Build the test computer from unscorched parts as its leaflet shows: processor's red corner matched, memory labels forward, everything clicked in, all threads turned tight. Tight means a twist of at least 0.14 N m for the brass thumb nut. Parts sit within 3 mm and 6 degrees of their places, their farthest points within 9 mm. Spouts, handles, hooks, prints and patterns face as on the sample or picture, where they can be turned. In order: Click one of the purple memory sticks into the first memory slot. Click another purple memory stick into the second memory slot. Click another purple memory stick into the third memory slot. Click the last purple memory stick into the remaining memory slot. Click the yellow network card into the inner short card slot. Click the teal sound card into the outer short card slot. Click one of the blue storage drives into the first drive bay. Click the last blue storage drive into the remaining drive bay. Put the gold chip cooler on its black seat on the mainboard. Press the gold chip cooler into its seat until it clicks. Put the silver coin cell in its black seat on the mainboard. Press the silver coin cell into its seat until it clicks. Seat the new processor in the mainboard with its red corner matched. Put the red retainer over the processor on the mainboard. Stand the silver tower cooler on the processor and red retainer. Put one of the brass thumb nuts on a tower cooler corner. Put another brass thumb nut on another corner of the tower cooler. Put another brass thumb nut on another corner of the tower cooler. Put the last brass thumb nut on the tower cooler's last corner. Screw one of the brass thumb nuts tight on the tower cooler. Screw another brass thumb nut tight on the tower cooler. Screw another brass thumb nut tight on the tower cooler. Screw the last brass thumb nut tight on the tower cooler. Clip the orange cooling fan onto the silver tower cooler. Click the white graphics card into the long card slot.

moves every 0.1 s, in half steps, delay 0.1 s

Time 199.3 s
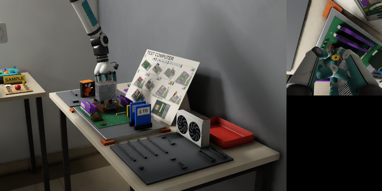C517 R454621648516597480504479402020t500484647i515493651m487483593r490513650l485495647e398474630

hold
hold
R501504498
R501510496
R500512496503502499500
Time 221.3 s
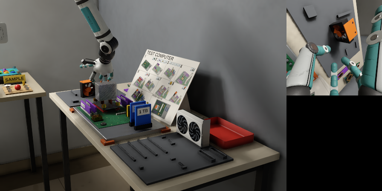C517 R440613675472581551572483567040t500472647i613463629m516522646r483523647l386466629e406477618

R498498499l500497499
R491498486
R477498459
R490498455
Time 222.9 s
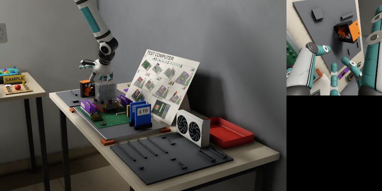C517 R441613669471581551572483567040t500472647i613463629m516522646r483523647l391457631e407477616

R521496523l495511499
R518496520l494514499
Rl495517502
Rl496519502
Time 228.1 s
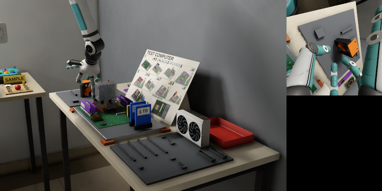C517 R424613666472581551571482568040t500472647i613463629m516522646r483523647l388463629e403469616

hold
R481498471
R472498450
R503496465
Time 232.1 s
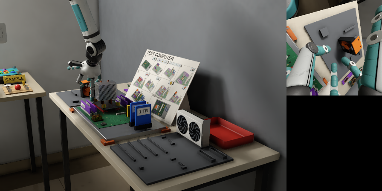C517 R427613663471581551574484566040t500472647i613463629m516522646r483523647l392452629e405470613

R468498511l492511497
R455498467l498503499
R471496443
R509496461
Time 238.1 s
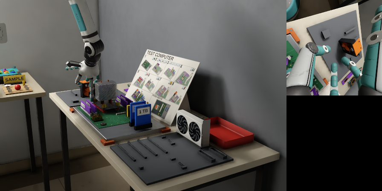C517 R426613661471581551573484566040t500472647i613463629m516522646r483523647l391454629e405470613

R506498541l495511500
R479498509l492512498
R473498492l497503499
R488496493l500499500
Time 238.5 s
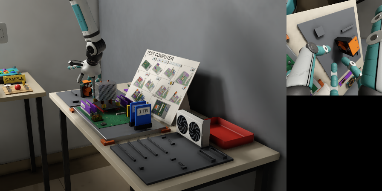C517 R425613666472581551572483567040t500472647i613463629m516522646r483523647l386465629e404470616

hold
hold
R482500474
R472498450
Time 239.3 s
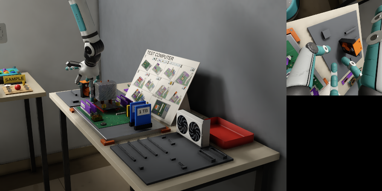C517 R426613660471581552572483567040t500472647i613463629m516522646r483523647l390456630e405469612

R500498545l497509500
R468498511l495510499
R455498467l496503497
R471496443l497501498
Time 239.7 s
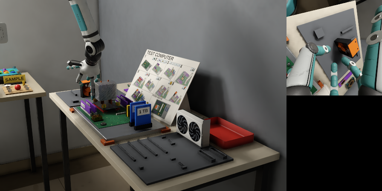C517 R422613664472581551571482568040t500472647i613463629m516522646r483523647l391464633e403468616

R510496459l497500498
R543498493l496499496
R545500533l498499498
R530500555l497502498
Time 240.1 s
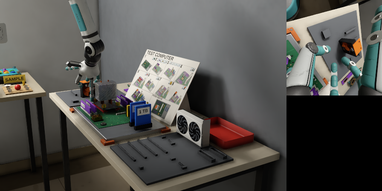C517 R426613661471581551573484567040t500472647i613463629m516522646r483523647l393454631e405470613

R498498544l494508497
R466498510l493509497
R455498467
R471496443
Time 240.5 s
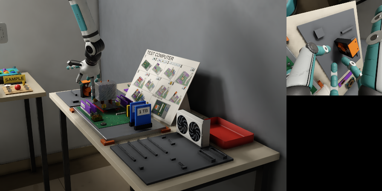C517 R423613666471581551571482568040t500472647i613463629m516522646r483523647l388463629e403470617

R510496459
R543498493
R545500533
R532500555l499503500
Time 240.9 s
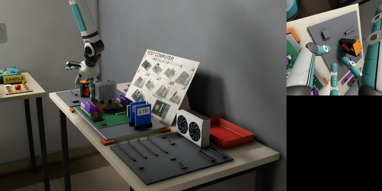C517 R426613661471581551573484567040t500472647i613463629m516522646r483523647l391453628e405470613

R498498544l497512501
R471496514l495516501
R456500470l497505499
R471496443l499500499
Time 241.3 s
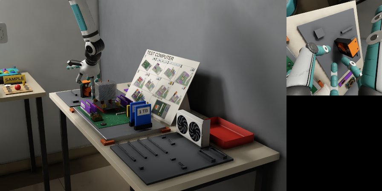C517 R423613666472581551572483568040t500472647i613463629m516522646r483523647l388465630e403469617

R510496459l500498500
R543498493l500498500
R543500532
R532500555l497502499
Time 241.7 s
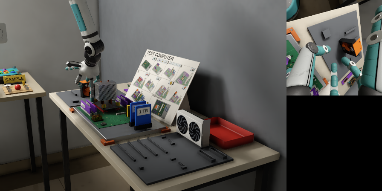C517 R426613661471581551573483567040t500472647i613463629m516522646r483523647l391454629e405470613

R498498544l495510500
R472494517l497516503
R461496474l497512501
R472498446l500502500
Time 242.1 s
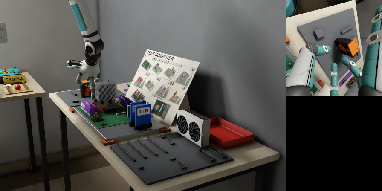C517 R422613664472581551572483567040t500472647i613463629m516522646r483523647l386464628e403468616

R509496461
R542498493
R543500532l501499501
R530498555l499503501
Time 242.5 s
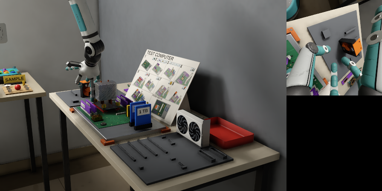C517 R426613661471581551573484567040t500472647i613463629m516522646r483523647l392454629e405470613

R498498544l497511502
R473496515l495515502
R457498468l497505499
R471496443l499500499
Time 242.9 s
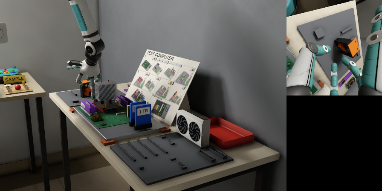C517 R423613666472581551572483567040t500472647i613463629m516522646r483523647l388464630e403470617

R509496461
R541498494
R543500532
R533500554l498502499
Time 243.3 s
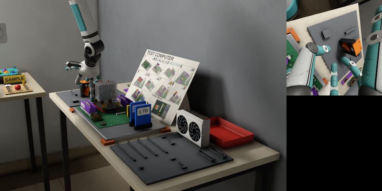C517 R426613661471581551572484567040t500472647i613463629m516522646r483523647l390453628e405470613

R504498540l497509500
R483494515l499515505
R483496504l500516506
Rl501514505
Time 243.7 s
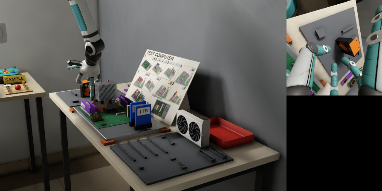C517 R425613666472581551573483566040t500472647i613463629m516522646r483523647l387461628e404469616

Rl500505502
Rl500499500
hold
R497498497l501498500
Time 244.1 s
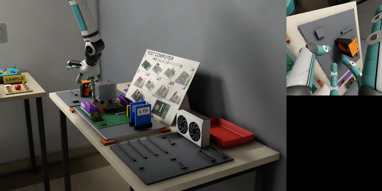C517 R424613666471581551571482568040t500472647i613463629m516522646r483523647l386465629e404469616

R489498483l501499500
R475498458
R489498457
R525498480
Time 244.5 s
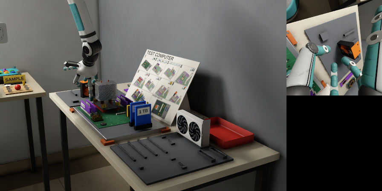C517 R422613660472581552571481568040t500472647i613463629m516522646r483523647l388464629e404468613

R544498515
R539498548l501502501
R516498551
R483494532l497514503
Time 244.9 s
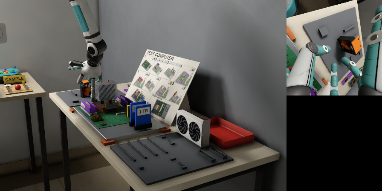C517 R427614664471581551574485565040t500472647i613463629m516522646r483523647l387449623e405471615

R464492503l497516504
R464494467l499514504
R488498454l502503503
R525496480l503499502
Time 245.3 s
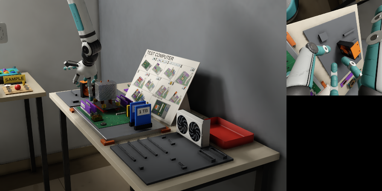C517 R422613660472581552572482567040t500472647i613463629m516522646r483523647l385466628e404468613

R540498507
R534500522l499500499
R526498527l495502497
R520498525l494507498
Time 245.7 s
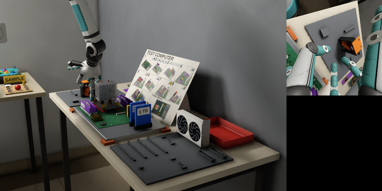C517 R427613662471581551573485566040t500472647i613463629m516522646r483523647l393451630e405470614

R518496520l494511499
Rl494515500
Rl494516500
Rl493518500
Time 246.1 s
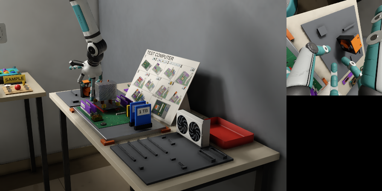C517 R427613664471581551575486565040t500472647i613463629m516522646r483523647l390449627e405471615

Rl494520501
R506494513l494521501
R494494521l494521500
R481494521l494520500
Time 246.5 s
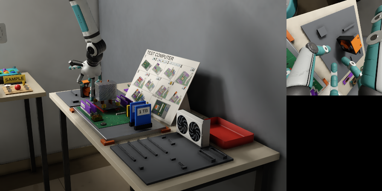C517 R426614664472581551576486564040t500472647i613463629m516522646r483523647l385455624e404470615

R472492513l498519502
R473492504l500520504
R478498491l501501500
R490488487l500492498
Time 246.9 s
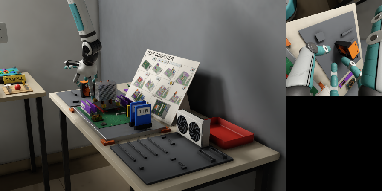C517 R421613666472581551572483567040t500472647i613463629m516522646r483523647l386477630e403468617

R497472492l500489498
R500448496l500492499
R502418494498500499500l499494498
R511402478491504496500l498496497
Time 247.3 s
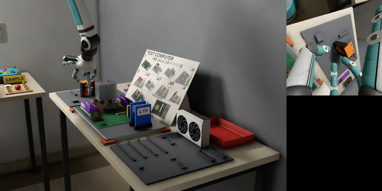C517 R421602664472581551571482568040t500472647i613463629m516522646r483523647l389465631e398458614

R524404456484510492500
R539424432475516486500
R552454411468522483500l497499497
R561478399462526481500
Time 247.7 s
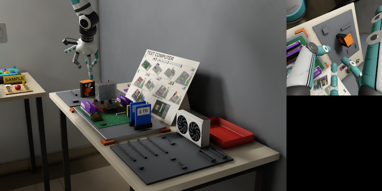C517 R429586649486591538577486562040t500472647i613463629m516522646r483523647l389464631e388442606

R564490396459526480500l497499497
R562496402460524480500
R556498410464522482500
R552498417467522481500
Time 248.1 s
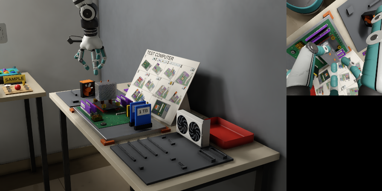C517 R443584627504599512586491550040t500472647i613463629m516522646r483523647l388464630e385438601

R549498418469522481500
R549500418468520483500
R552502417466520482500
R555502414466522482500
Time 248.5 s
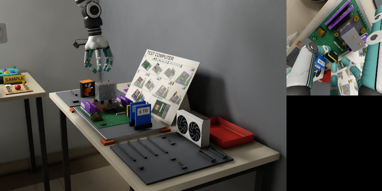C517 R454584609517598487592489538040t500472647i613463629m516522646r483523647l388464630e387440600

R556506412464524482500
R554526416467522481500
R547550424470520482500
R533574444476514489500
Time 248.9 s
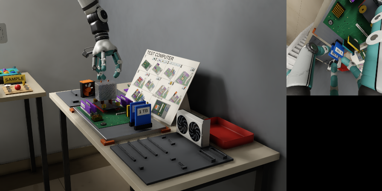C517 R465588592524590464595486527040t500472647i613463629m516522646r483523647l388464630e393445600

R519588467484508492500
R508590484
R500586496
R498568499
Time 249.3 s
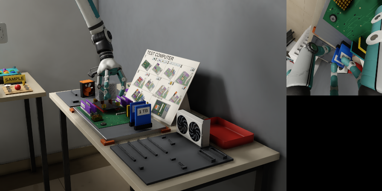C517 R469608585526585454596484523040t500472647i613463629m516522646r483523647l388464630e406465602

R498546499
R496522499
hold
hold
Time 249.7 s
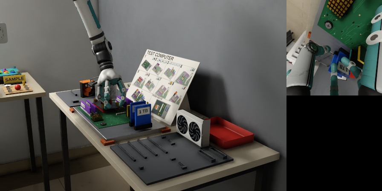C517 R469615585526585454596484523040t500472647i613463629m516522646r483523647l388464630e409470603

R512498530
R519498555
R491500539
R458500503498502499500
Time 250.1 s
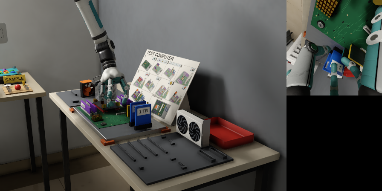C517 R470615593526585454596484524040t500472647i613463629m516522646r483523647l388464630e408472607

R454496465
R467498442i500497499
R498500454i498491500
R527500485500492506500i498489499
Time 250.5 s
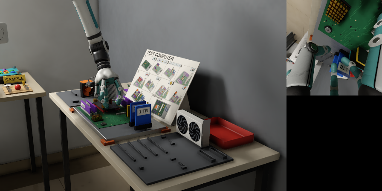C517 R466615585526584453596482521040t500472647i613467630m516522646r483523647l388464630e408469604

R542500529i500496499
R526500555
R487498538
R456498502
